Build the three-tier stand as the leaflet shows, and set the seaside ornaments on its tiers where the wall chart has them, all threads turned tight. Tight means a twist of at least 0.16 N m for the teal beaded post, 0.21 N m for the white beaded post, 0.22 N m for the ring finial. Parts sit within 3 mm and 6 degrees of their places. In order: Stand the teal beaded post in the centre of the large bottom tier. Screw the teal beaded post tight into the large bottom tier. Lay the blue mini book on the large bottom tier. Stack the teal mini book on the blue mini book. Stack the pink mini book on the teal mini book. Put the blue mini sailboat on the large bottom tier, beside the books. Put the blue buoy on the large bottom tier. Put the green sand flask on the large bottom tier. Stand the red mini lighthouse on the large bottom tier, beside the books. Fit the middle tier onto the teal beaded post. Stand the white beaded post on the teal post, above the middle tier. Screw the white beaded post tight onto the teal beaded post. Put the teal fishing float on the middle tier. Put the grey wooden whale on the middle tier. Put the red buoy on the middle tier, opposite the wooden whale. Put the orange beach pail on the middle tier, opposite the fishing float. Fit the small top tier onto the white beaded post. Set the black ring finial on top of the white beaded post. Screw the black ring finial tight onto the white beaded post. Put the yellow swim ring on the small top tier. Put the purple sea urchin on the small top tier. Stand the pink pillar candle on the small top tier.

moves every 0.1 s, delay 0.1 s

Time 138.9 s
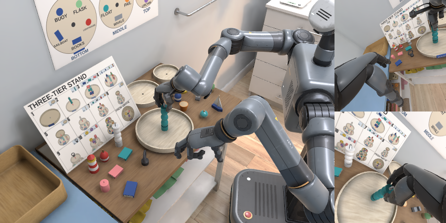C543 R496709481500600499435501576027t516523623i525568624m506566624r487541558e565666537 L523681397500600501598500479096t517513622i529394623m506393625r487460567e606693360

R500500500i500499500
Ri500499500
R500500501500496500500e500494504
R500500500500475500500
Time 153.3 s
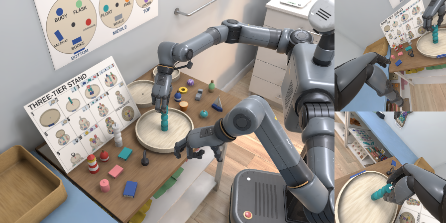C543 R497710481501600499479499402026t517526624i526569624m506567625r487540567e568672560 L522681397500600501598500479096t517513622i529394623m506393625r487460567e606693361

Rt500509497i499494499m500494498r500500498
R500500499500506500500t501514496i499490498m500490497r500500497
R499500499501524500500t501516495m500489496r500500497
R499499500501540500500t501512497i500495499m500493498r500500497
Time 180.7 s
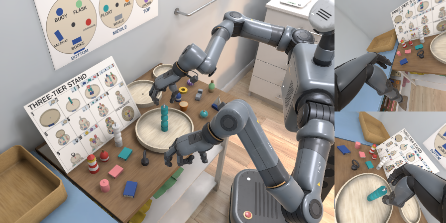C543 R497701485499600500401499488042t517518624i526576624m506576624r487540567e571660566 L510692399498600504599501514080t517501624i528406625m506404625r487460567e596702366

R510503539500484499500e521503541 L464533509503470503500t500498499i500504500m500505500
R511511541499484499500e524507541 L464533510503470503500t500499500m500502500
R512519540500484499500 L464532509503470503500t500493500i500505500m500506500r500500498
R512522540500483500500 L464532508503470503500t500499500i500501500m500502500r500499500
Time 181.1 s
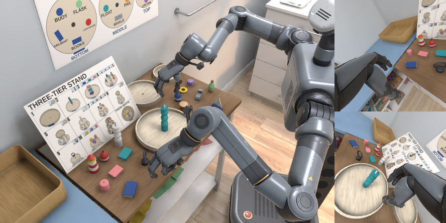C543 R502706502500600500407500464043t517517624i526577624m506577624r487540567e581663584 L494707403494600506583502555071t517496624i528410625m506409625r487460566e587700369

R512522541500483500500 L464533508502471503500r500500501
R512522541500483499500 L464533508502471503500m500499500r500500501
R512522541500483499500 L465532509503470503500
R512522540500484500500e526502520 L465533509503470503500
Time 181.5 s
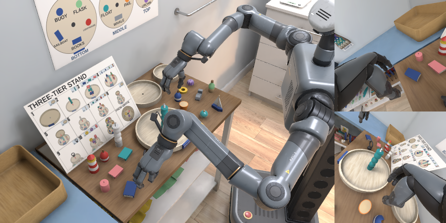C543 R507715520500600500419499441043t517517624i526577624m506577624r487540567e593667596 L479721406488599506551501586071t517497624i528410625m506410625r487460567e572704382

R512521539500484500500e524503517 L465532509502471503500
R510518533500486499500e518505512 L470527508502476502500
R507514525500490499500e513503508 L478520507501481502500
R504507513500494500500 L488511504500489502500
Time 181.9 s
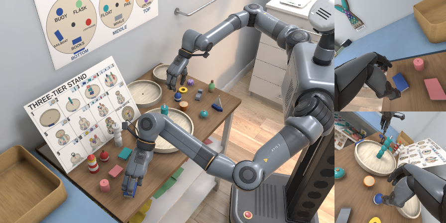C543 R511724535499600499433499426043t517517624i526577624m506577624r487540567e602668602 L465733410484599503515499599071t517497623i528410625m506410625r487460567e560705398

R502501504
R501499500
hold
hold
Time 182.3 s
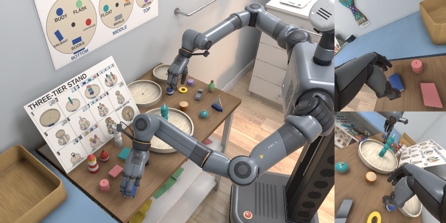C543 R511724535499600499434499425043t517517624i526577624m506577624r487540567e603669602 L465733409483598503514500599071t517497623i528410625m506410625r487460567e559706400

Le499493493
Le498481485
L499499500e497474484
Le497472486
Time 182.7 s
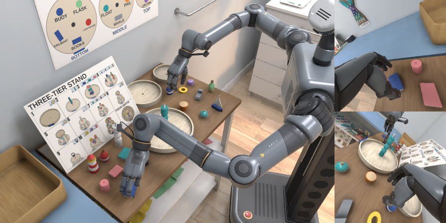C543 R511724535499600499434499425043t517517624i526577624m506577624r487540567e602669602 L464733409483598502514500599071t517497623i528410625m506410625r487460567e558699395

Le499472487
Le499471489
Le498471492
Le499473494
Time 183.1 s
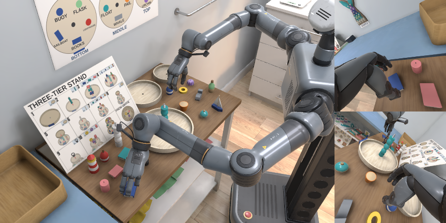C543 R511724535499600499434499425043t517517624i526577624m506577624r487540567e602669602 L464733409483598503514500599071t517497623i528410625m506410625r487460567e557686391

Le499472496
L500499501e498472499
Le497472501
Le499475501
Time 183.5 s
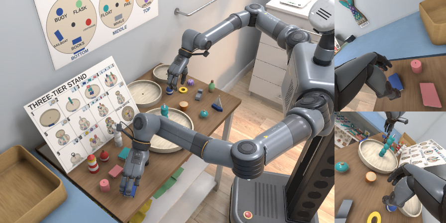C543 R511724535500600499434499425043t517517624i526577624m506577624r487540567e602669602 L464733409483598503513500599071t517497623i528410625m506410625r487460567e556674390

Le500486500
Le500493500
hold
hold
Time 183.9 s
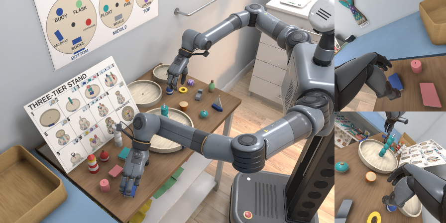C543 R511724535499600499434499425043t517517624i526577624m506577624r487540567e602669602 L464733409483598503514500599071t517497623i528410625m506410625r487460567e556671390

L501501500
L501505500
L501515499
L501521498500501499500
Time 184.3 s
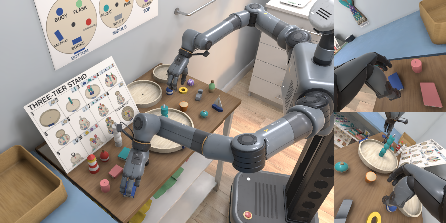C543 R511724535499600499434499425043t517517624i526577624m506577624r487540567e602669602 L465736409483598503514499599071t517497623i528410625m506410625r487460567e556672390

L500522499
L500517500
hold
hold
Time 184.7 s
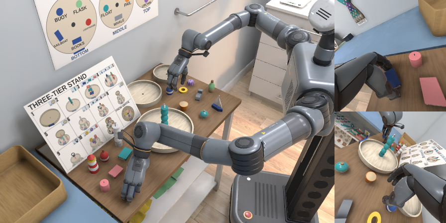C543 R511724535499600499434499425043t517517624i526577624m506577624r487540567e602669602 L465743409484599503514499599071t517497623i528410625m506410624r487460567e555675391

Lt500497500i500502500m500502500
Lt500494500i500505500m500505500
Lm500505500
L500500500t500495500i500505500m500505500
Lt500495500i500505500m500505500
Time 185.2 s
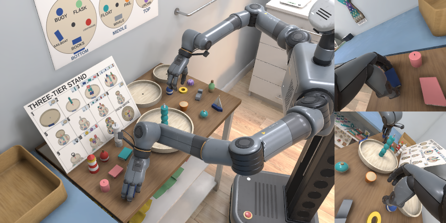C543 R511724535499600499434499425043t517517624i526577624m506577624r487540567e602669602 L465743409484599503514499599060t517491623i527415625m506415625r487460567e555675391

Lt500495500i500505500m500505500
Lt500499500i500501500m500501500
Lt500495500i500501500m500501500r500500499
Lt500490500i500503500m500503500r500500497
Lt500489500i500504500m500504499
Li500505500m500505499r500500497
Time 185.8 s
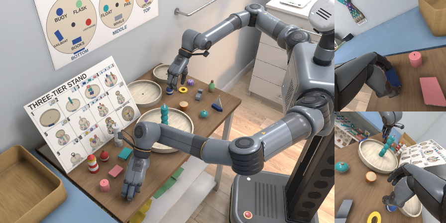C543 R511724535499600499434499425043t517517624i526577624m506577624r487540567e602669602 L465743409484599503514499599056t517489624i527417625m506416625r487460564e555675391

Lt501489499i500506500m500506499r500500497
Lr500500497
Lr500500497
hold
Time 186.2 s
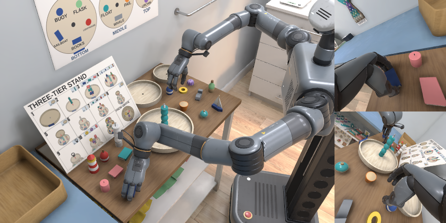C543 R511724535499600499434499425043t517517624i526577624m506577624r487540567e602669602 L465743409484599503514499599056t517489624i527417625m506417625r487460561e555675391

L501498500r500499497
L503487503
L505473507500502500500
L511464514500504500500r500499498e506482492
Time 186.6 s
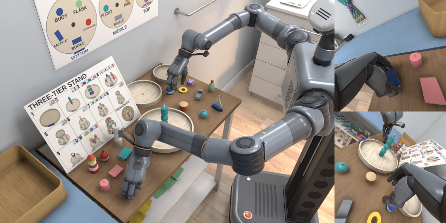C543 R511724535500600499434499425043t517517624i526577624m506577624r487540567e602669602 L467735411484599503516499599056t517489624i527417625m506417625r487459558e556673390

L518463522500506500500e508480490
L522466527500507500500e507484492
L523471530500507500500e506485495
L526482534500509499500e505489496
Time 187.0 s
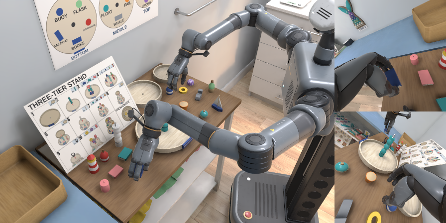C543 R511724535499600499434499425043t517517624i526577624m506577624r487540567e602669602 L476722423483598505527500596056t517489624i527417625m506417625r487458556e559665386

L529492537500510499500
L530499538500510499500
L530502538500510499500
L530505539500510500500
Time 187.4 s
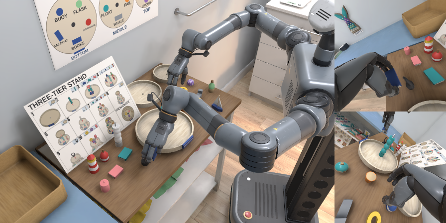C543 R511724535499600499434499425043t517517624i526577624m506577624r487540567e602669602 L488721438485599507540500592056t517489624i527417625m506417625r487458556e560664386

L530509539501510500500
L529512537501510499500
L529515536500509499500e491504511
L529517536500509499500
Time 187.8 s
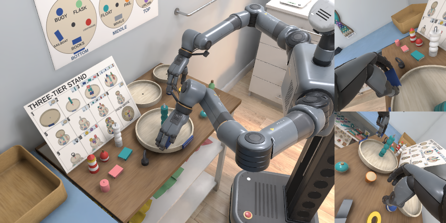C543 R511724535499600499434499425043t517517624i526577624m506577624r487540567e602669602 L501726454486599509553499585056t517489624i527417625m506417625r487458556e557667389

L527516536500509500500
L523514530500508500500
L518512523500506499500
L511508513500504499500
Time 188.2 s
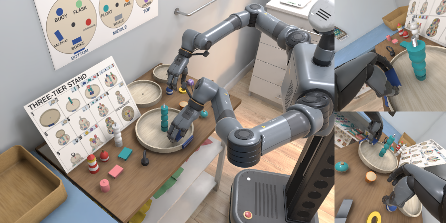C543 R511724535499600499434499425043t517517624i526577624m506577624r487540567e602669602 L512733469488599510563499578056t517489624i527417625m506417625r487458556e553671395

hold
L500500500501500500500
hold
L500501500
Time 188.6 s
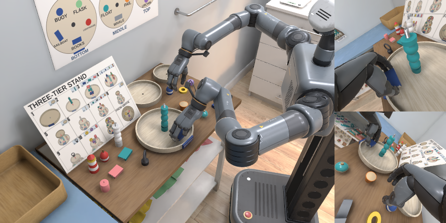C543 R511724535499600499434499425043t517517624i526577624m506577624r487540567e602669602 L512733469488599511563499578056t517489624i527417625m506417625r487458556e552672396

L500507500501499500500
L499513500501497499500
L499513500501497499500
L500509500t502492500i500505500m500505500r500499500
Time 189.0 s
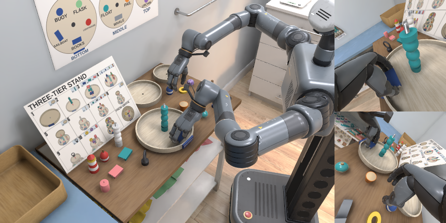C543 R511724535499600499434499425043t517517624i526577624m506577624r487540567e602669602 L512738469489599512561497579056t517489624i527417625m506417625r487458556e552674396

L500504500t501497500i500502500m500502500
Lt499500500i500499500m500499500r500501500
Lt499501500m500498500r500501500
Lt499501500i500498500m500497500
